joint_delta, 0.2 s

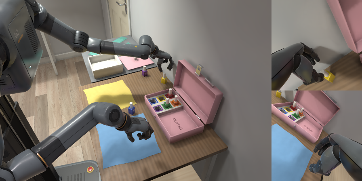R joints -9 36 -32 121 4 -60 36, 459 -185 125, 1 1 -100, 99 16 1, 37, tips 16 20 124, 26 73 125, 6 73 125, -13 40 66. L joints 33 23 -23 57 13 -44 33, 725 295 105, 8 -1 -100, -99 -15 -7, 36, tips 17 -20 124, 26 -73 125, 6 -73 125, -13 -40 67. Torso joints 792. Base. Camera 378 -701 793, 12 77 -63, 98 -19 -5

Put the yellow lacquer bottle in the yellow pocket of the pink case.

R499501501500501501500501t500500500i500500500m500500500r500500500 L504502500483506514492499t500500500m500500500r500500500
